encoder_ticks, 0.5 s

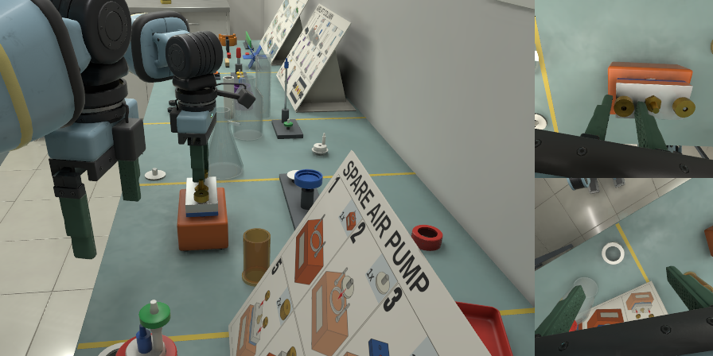R joints 152 1 -87 76 -63 99 -101, 456 63 208, 0 0 -100, 0 100 0, 110. L joints -7 114 50 107 109 -91 -140, 464 394 107, 0 0 -100, 9 -100 0, 31. Torso joints 318. Base. Camera 695 -375 494, -13 88 -45, 99 15 2
3772,2057,1057,2918,1334,3178,895,110,1965,3347,2616,3269,3294,1014,453,31,318,0,0,2048

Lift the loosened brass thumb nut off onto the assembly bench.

3772,2057,1057,2918,1334,3178,894,110,1966,3348,2615,3268,3294,1014,462,0,318,0,0,2048
